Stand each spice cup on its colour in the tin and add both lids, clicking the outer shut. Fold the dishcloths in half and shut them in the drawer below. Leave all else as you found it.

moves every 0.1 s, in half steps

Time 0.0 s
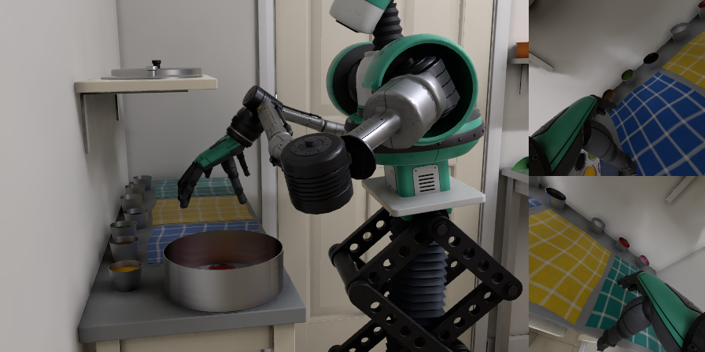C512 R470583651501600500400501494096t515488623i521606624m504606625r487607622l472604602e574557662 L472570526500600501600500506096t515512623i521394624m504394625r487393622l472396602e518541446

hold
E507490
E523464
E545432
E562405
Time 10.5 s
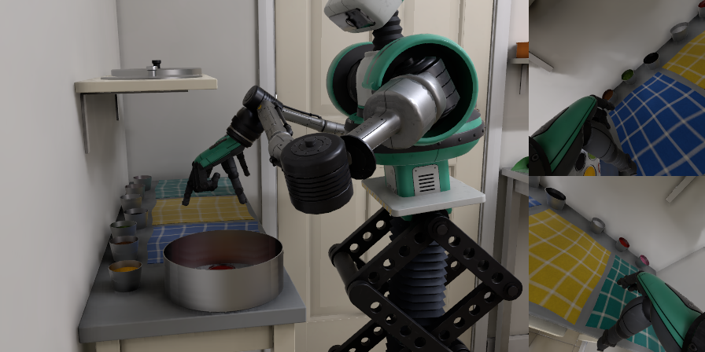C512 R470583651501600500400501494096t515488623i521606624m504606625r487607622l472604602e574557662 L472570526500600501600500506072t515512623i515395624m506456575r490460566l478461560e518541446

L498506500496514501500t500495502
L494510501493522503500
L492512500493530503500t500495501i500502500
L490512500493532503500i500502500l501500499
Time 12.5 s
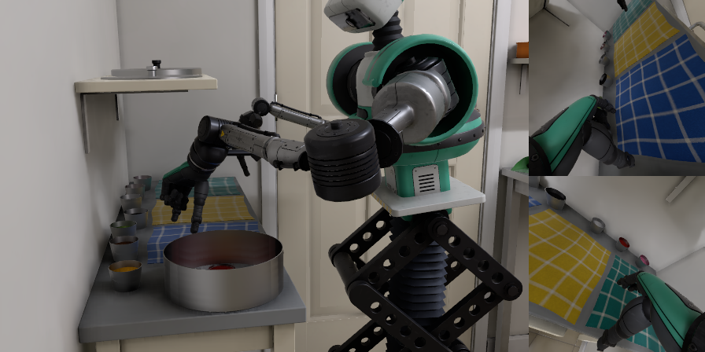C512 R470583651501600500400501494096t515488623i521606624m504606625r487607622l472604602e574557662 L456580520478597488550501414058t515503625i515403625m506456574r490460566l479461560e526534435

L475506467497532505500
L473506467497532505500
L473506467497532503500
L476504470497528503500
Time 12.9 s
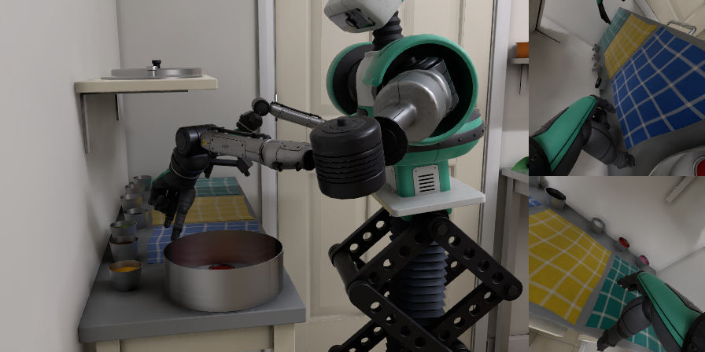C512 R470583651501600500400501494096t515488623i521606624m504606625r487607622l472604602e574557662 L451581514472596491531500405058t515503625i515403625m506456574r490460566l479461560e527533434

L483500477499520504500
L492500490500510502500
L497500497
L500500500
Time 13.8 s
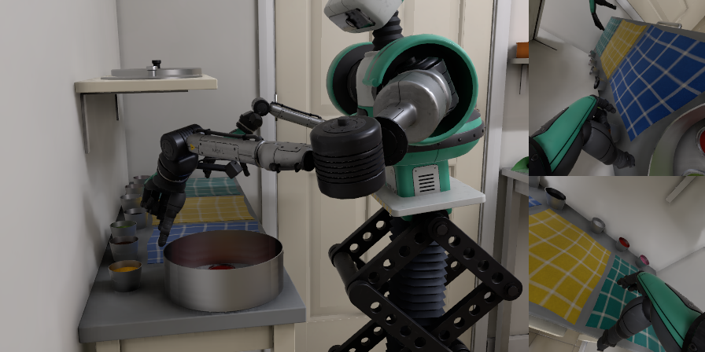C512 R470583651501600500400501494096t515488623i521606624m504606625r487607622l472604602e574557662 L448581510470595494520500402058t515503625i515403625m506456574r490460566l479461560e527533434

L478496456501500496500
L472498444501500494500
L472498438
L474498434499500496500
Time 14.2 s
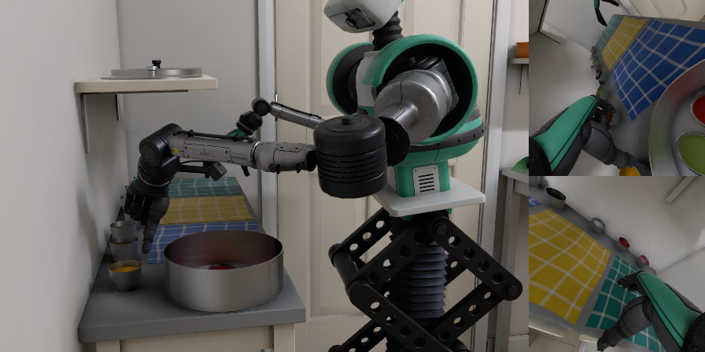C512 R470583651501600500400501494096t515488623i521606624m504606625r487607622l472604602e574557662 L442581497473596495520500402058t515503625i515403625m506456574r490460566l479461560e528533434

L478500429499500496500e503490495
L481502426
L484506428
L490512440
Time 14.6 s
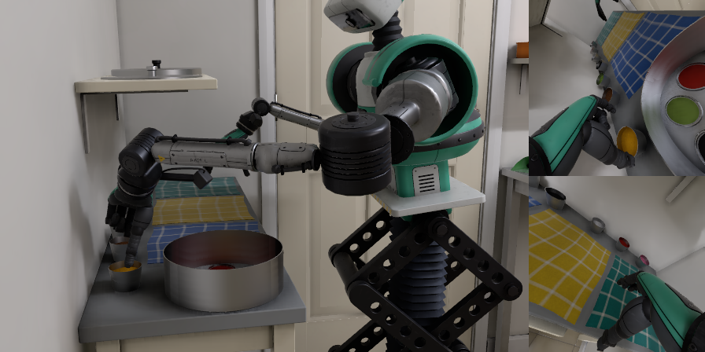C512 R470583651501600500400501494096t515488623i521606624m504606625r487607622l472604602e574557662 L438582483474597495520500402058t515503625i515403625m506456574r490460566l479461560e530532432

L494514464500500500500
L499518487
L500524500
L500526502
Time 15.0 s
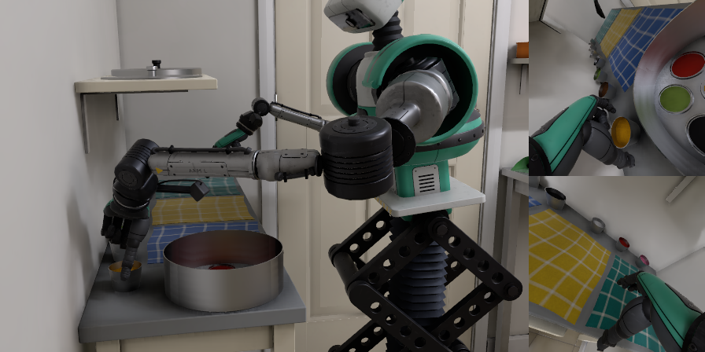C512 R470583651501600500400501494096t515488623i521606624m504606625r487607622l472604602e574557662 L437586480475597495519500402058t515503625i515403625m506456574r490460566l479461560e530533432

L500524500
L500520500
hold
L500502500
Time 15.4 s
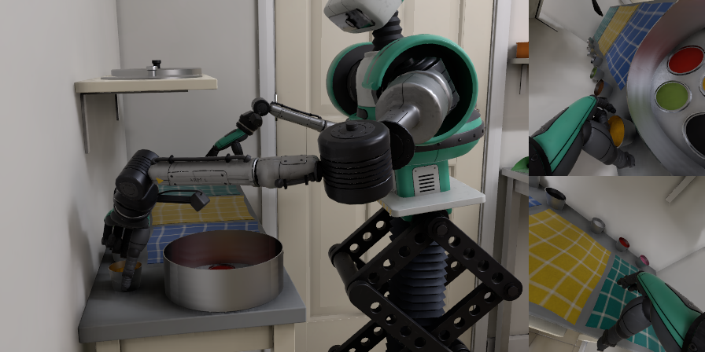C512 R470583651501600500400501494096t515488623i521606624m504606625r487607622l472604602e574557662 L437589480474597495520500402058t515503625i515403625m506456574r490460566l479461560e530534433

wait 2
L500500500t500496500i500506500
L498500500
Lt500496500i500505500
Lt500497500i500505500
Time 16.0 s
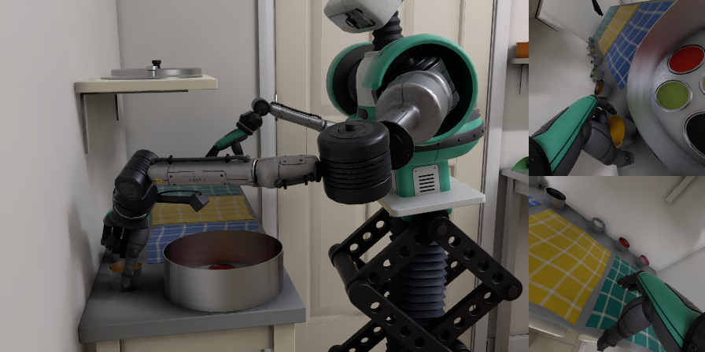C512 R470583651501600500400501494096t515488623i521606624m504606625r487607622l472604602e574557662 L437589479474597495520500402051t515499625i515409625m506456574r490460566l479461560e530534433

Lt500497500i500506500
Lt500497500i500505500
Lt500497500i500505500
Lt500497500i500505500
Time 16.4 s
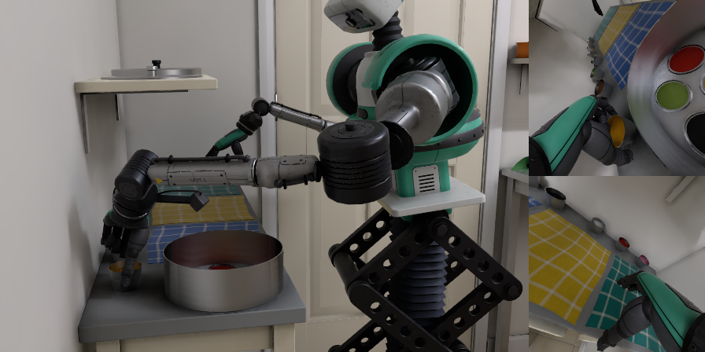C512 R470583651501600500400501494096t515488623i521606624m504606625r487607622l472604602e574557662 L437589479474597495520500402045t515496625i515415625m506456574r490460566l479461560e530534433

Lt500497500i500505500
Lt500497500i500505500
Lt500497500i500505500
Lt500497500i500505500
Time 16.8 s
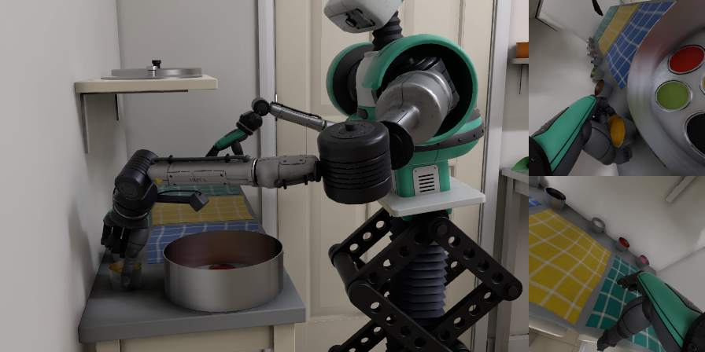C512 R470583651501600500400501494096t515488623i521606624m504606625r487607622l472604602e574557662 L437589480474597495520500402038t515492625i515421625m506456574r490460566l479461560e530534433

Lt500497500i500505500
Lt500497500i500505500
Lt500501500i500501500
Lt500496500i500504500m500500499l500500499
Lt500491500i501508499m500500497r500500497l500500497
Lt500489499i501509498l501500497
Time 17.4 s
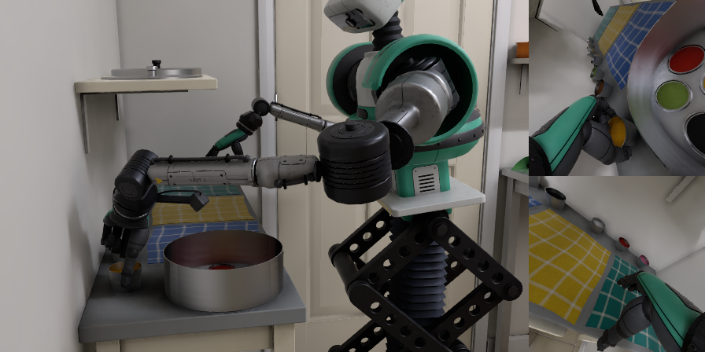C512 R470583651501600500400501494096t515488623i521606624m504606625r487607622l472604602e574557662 L437589480474597495520500402035t515491625i515425626m506456574r490460566l479461559e530534433

Lt500488499i501511498m500500497r500500497
L500496500m500500497r500500497l501499497
L500486500m500500497
L500474500m500500497r500500497
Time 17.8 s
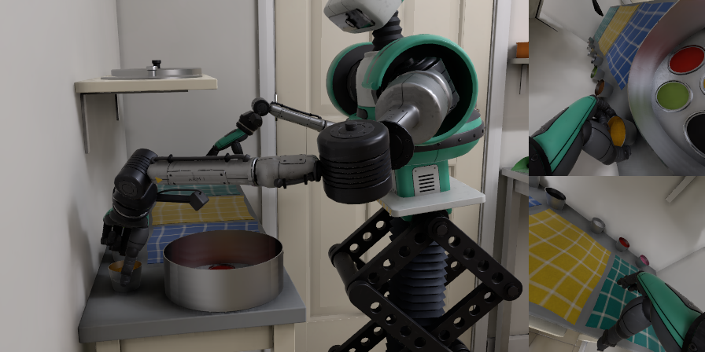C512 R470583651501600500400501494096t515488623i521606624m504606625r487607622l472604602e574557662 L437588479474597495520500402033t515489625i515426625m506456569r490460561l479460555e530534433

L500464500m500500497r500500497l500500498
L502456500
L504454499m500500497r500499497l500500498
L504454499e501478494
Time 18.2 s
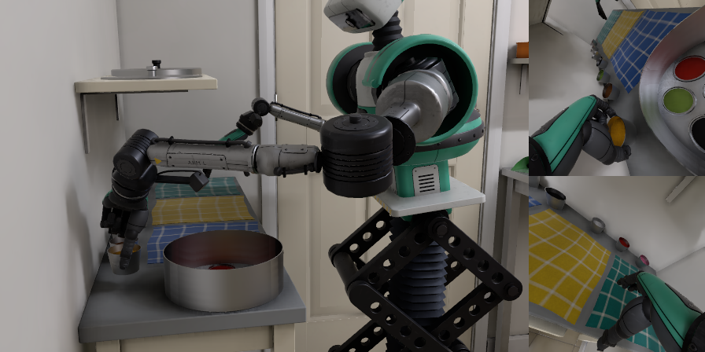C512 R470583651501600500400501494096t515488623i521606624m504606625r487607622l472604602e574557662 L437580479474596495520500402033t515489625i515426625m506456566r490460558l479460553e530532432

L506458501
L514458501m500499498r499499499l500499499
L533458502
L547458501
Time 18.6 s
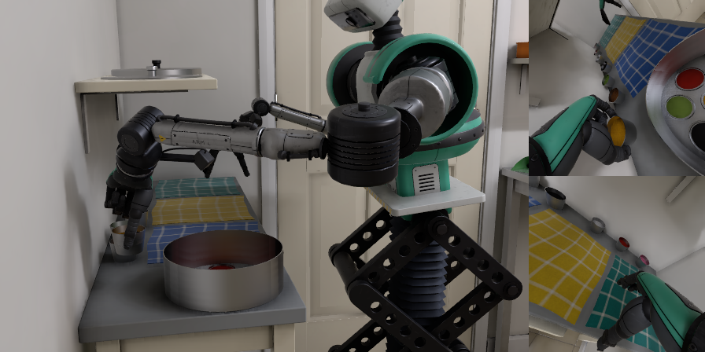C512 R470583651501600500400501494096t515488623i521606624m504606625r487607622l472604602e574557662 L441571480474596495520500402033t515489625i515426625m506455563r490458556l478459552e533528430

L558472499t501490499r500498499l500499499
L562486500
L564494501
L564498501
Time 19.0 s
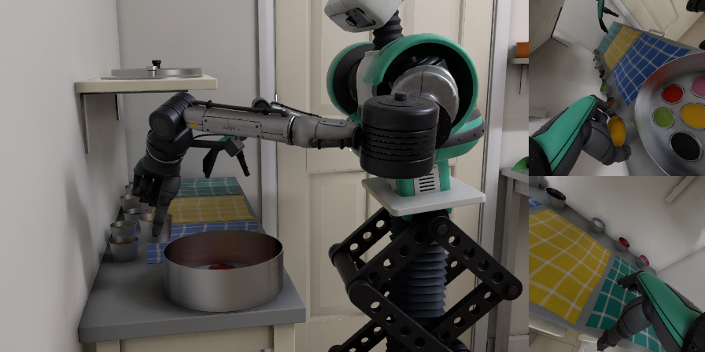C512 R470583651501600500400501494096t515488623i521606624m504606625r487607622l472604602e574557662 L453567480474596495520500402033t516489624i515426625m506455563r490457556l478458551e543525424

L566500499
L566500497
L562498498
L558500499
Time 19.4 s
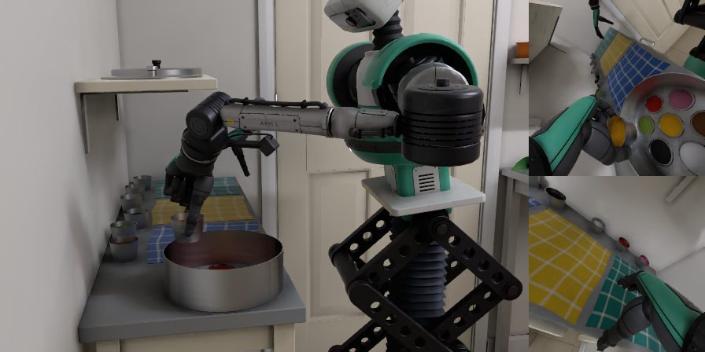C512 R470583651501600500400501494096t515488623i521606624m504606625r487607622l472604602e574557662 L467567479474596494520500402034t516489624i515426625m506455563r490457556l478458551e555520420

L555506501
L551516502
L545526500
L535532500
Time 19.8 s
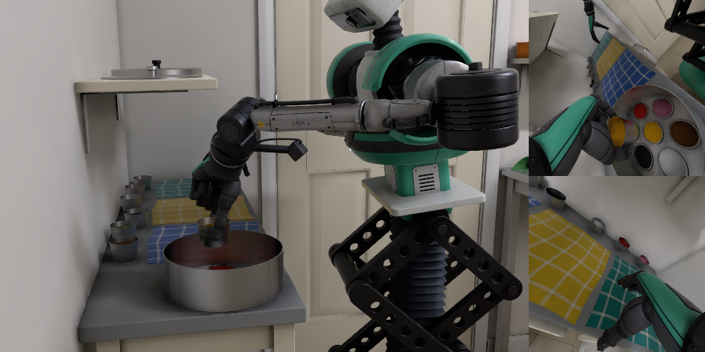C512 R470583651501600500400501494096t515488623i521606624m504606625r487607622l472604602e574557662 L478571480474596494520500402034t516489624i515426625m506455563r490457556l478458551e565516419

L520534501
L508534500
L502532500
L500532500
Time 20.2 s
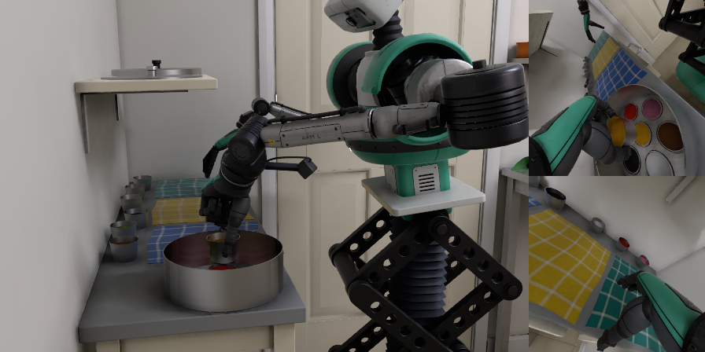C512 R470583651501600500400501494096t515488623i521606624m504606625r487607622l472604602e574557662 L480578480475597495520500402034t516489624i515426625m506455563r490457556l478458551e566516419

L500532500
L500532500
L502526500
L502518500
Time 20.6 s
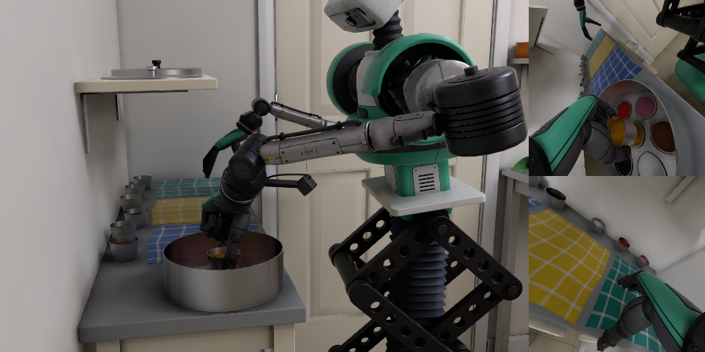C512 R470583651501600500400501494096t515488623i521606624m504606625r487607622l472604602e574557662 L480585480475597495520500402034t516489624i515426625m506455563r490457556l478458551e565517419

hold
hold
hold
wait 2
L500502498
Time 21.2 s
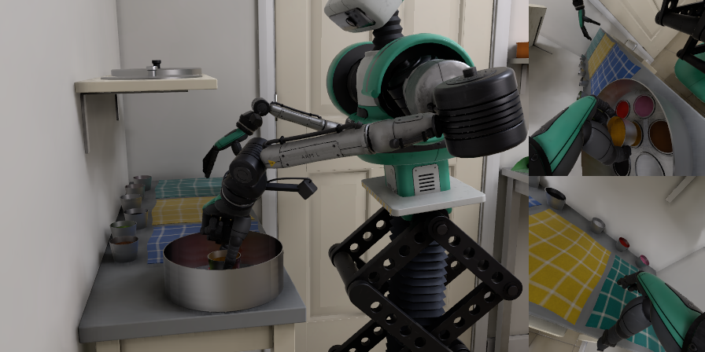C512 R470583651501600500400501494096t515488623i521606624m504606625r487607622l472604602e574557662 L480586480475597495520500402034t516489624i515426625m506455563r490457556l478458551e565517419

L502508499
L502510499
L502510499
L502508500
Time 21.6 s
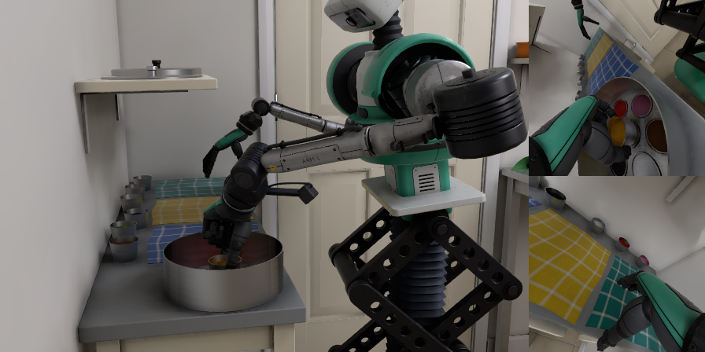C512 R470583651501600500400501494096t515488623i521606624m504606625r487607622l472604602e574557662 L481588479475597495520500402034t516489624i515426625m506455563r490457556l478458551e565518419

L500508500
L500506500
L500506500
L500504500
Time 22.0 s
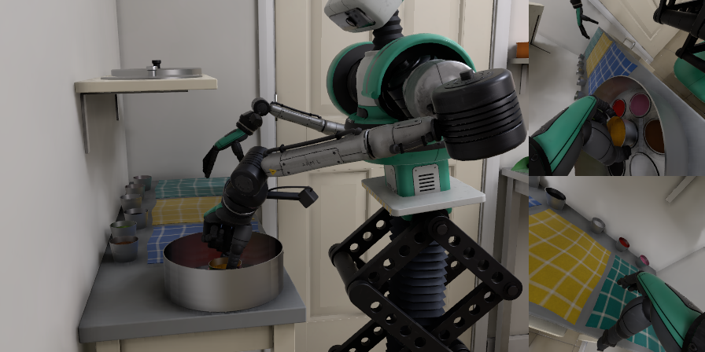C512 R470583651501600500400501494096t515488623i521606624m504606625r487607622l472604602e574557662 L481589479475597495520500402034t516489624i515426625m506455563r490457556l478458551e565518419

L500504500
L500498500
hold
hold
L500500500
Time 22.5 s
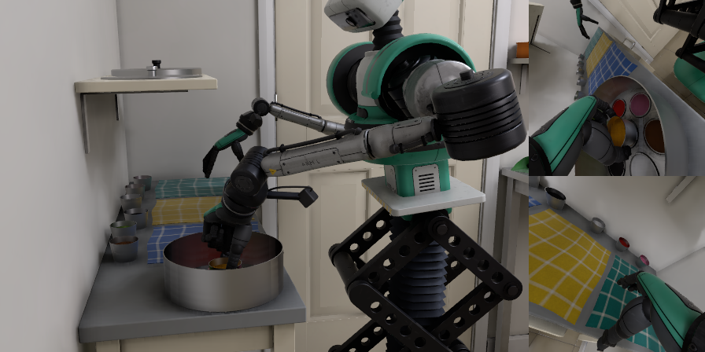C512 R470583651501600500400501494096t515488623i521606624m504606625r487607622l472604602e574557662 L481589479475597495520500402034t516489624i515426625m506455563r490457556l478458551e565518419

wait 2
L500500498t500495500i501505499
L501500496t501500500i500501500
L501500494t500501500i500499500
L501500494t500502500i500499500
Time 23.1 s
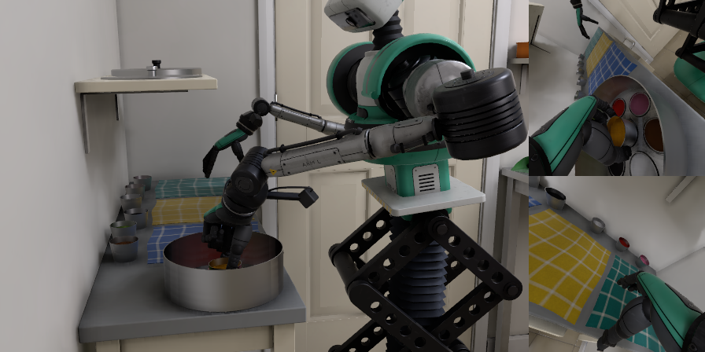C512 R470583651501600500400501494096t515488623i521606624m504606625r487607622l472604602e574557662 L481589479474597495520500402035t516490624i515424625m506455563r490457556l478458551e565518419

Lt500502500i500499500
L500498498t500503500i500498500
L500494498t500504500i500492500m500501504r500502504l500501503
L500488500t499501500i500491500m500501506
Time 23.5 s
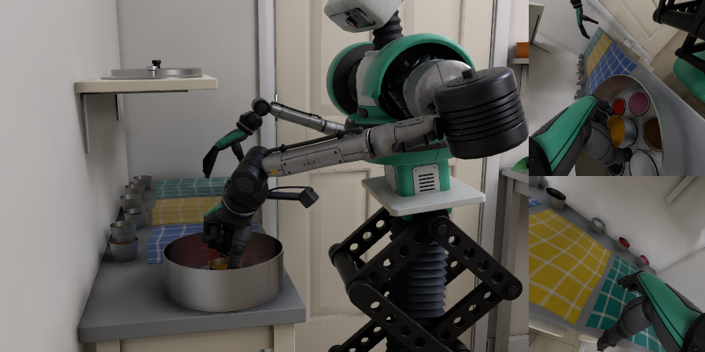C512 R470583651501600500400501494096t515488623i521606624m504606625r487607622l472604602e574557662 L481589478475597495520500402040t516493624i515420625m506456564r490457556l478458551e565517419

L500480500t499499500i500494500m500500507r500502507l501502506
L500472500i500499500m500500506r500500504l500501503
L500464500t500498500m500500505r500500504l500500503
L500458502r500500502l500500502
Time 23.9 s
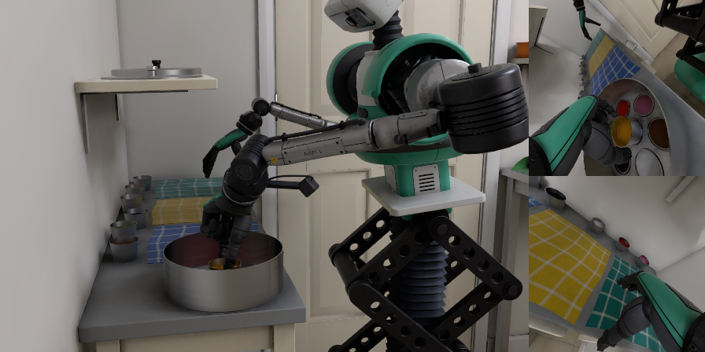C512 R470583651501600500400501494096t515488623i521606624m504606625r487607622l472604602e574557662 L481583478474597495520500402042t515492624i515414625m506456572r490459563l478460556e567516419

L500450500i500501500m500500502r500500502
L500446500r500500502
L500464500l501500501
L500486500r500501501
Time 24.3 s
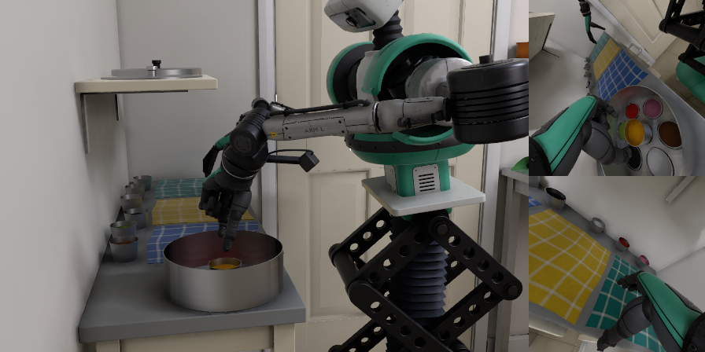C512 R470583651501600500400501494096t515488623i521606624m504606625r487607622l472604602e574557662 L481574478474597495520500402041t515491624i515415625m506456574r490459565l478460558e568514419

hold
Ll500501501
L499500504t500503500i500497500
L501498521t500509500i500491500
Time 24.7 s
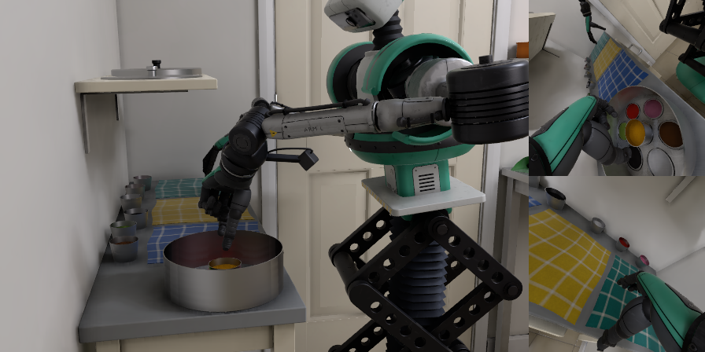C512 R470583651501600500400501494096t515488623i521606624m504606625r487607622l472604602e574557662 L481574479475597495520500402041t515492624i515415625m506456574r490460566l479461559e568514419

L502498542t500510500i500490500
L500498568t500507500
L498498586
L496498594
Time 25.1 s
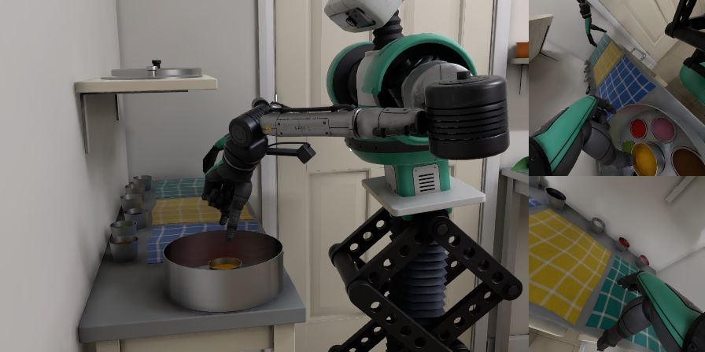C512 R470583651501600500400501494096t515488623i521606624m504606625r487607622l472604602e574557662 L481573494475597494519499402056t515502624i515405625m506456574r490460566l478461559e561519419

L496498594
L495502591501500502500
L491506590e426538526
L481514590501502504500
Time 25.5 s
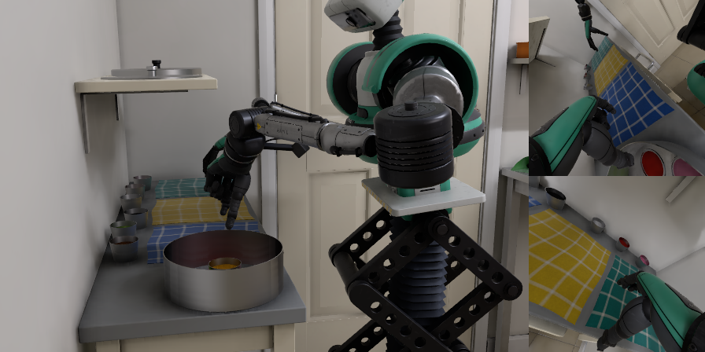C512 R470583651501600500400501494096t515488623i521606624m504606625r487607622l472604602e574557662 L480574510474597495520500402056t515502624i515405625m506456574r490460566l478461559e547528424

L471522590499504506500
L466530584499504506500
L461530579501502506500
L452528571501502504500
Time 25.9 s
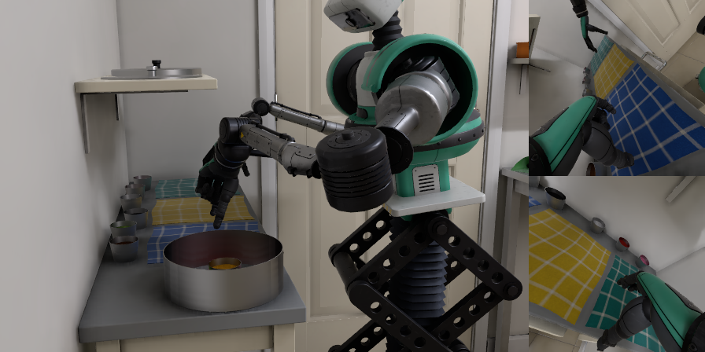C512 R470583651501600500400501494096t515488623i521606624m504606625r487607622l472604602e574557662 L472579528471596495517500402056t515502624i515405625m506456574r490460566l478461559e530537434

L442524564
L426522561
L417522556
L413522547500500502500
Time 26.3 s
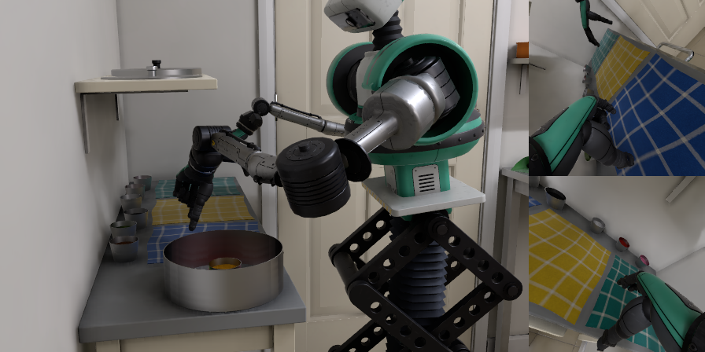C512 R470583651501600500400501494096t515488623i521606624m504606625r487607622l472604602e574557662 L456585543471595495517500401056t515502624i515405625m506456574r490460566l478461559e517543448

L414518535e457502562
L422514518e466496547
L429510504
L437510495
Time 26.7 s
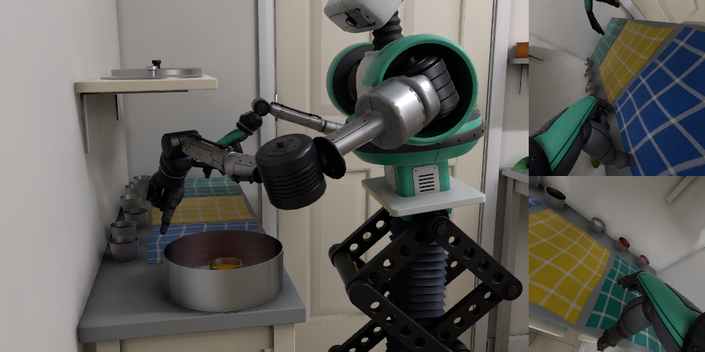C512 R470583651501600500400501494096t515488623i521606624m504606625r487607622l472604602e574557662 L440588547470595495517500401056t515502624i515405625m506456574r490460566l478461559e509543460

L440506492
L445506491
L448504492
L453504491
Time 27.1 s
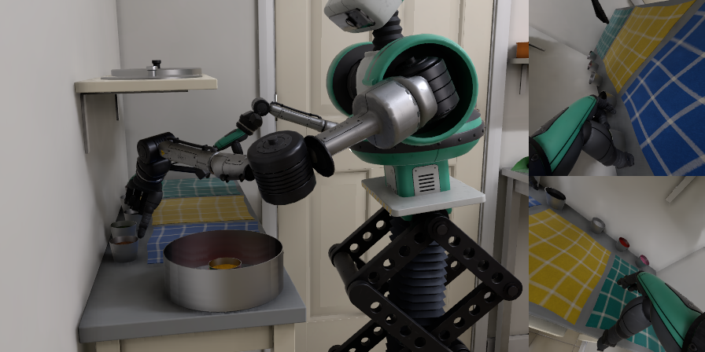C512 R470583651501600500400501494096t515488623i521606624m504606625r487607622l472604602e574557662 L428589546470595495517500401056t515502624i515405625m506456574r490460566l478461559e506543466

L458504488
L466502488
L478500491
L489500493
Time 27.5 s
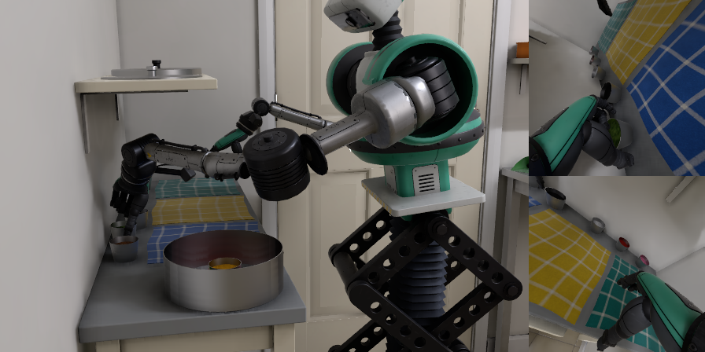C512 R470583651501600500400501494096t515488623i521606624m504606625r487607622l472604602e574557662 L422590543470595495517500401056t515502624i515405625m506456574r490460566l478461559e504542470

hold
L500498500
hold
Lt500497500i500502500
L498498500t500495500i500504500
L494498501i500504500
L493498503t500496500i500504500
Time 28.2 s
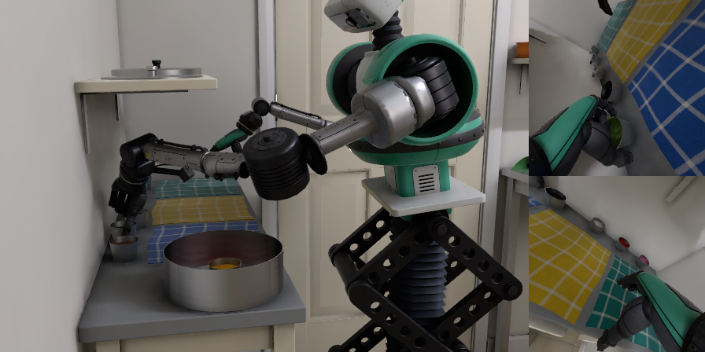C512 R470583651501600500400501494096t515488623i521606624m504606625r487607622l472604602e574557662 L421589543470595495517500401050t515497624i515408625m506456574r490460566l478461559e504542471

L494498501498500500500t500496500i500504500
L496498499t500496500i500504500
Lt500496500i500504500
Lt500496500i500504500
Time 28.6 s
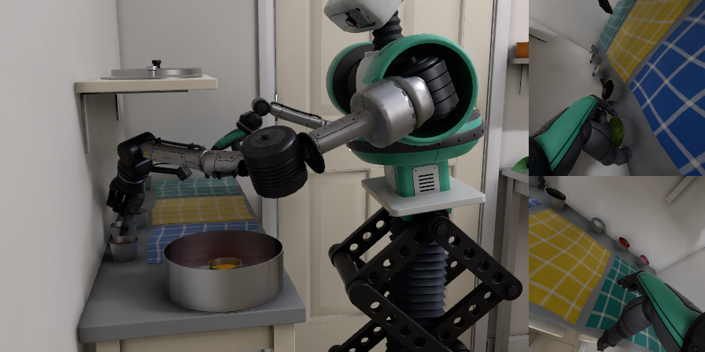C512 R470583651501600500400501494096t515488623i521606624m504606625r487607622l472604602e574557662 L420589543470595494517500401043t515493624i515413625m506456574r490460566l478461559e503541472

Lt500496500i500504500
Lt500496500i500505500
Lt500496500i500505500
Li500505500
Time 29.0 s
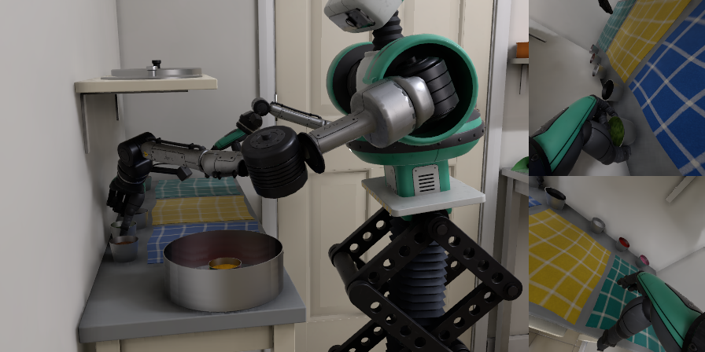C512 R470583651501600500400501494096t515488623i521606624m504606625r487607622l472604602e574557662 L420589543470595494517500401036t515489624i515419626m506456574r490460566l478461559e503541472

Lt500497500i500505500
Lt500497500i500505500
Li500503500
Lt501493499i501507499m500500498r500500498l501499498
Lt501490499i501509499m500500497r500500497
Lm500500497r500500497l501500497
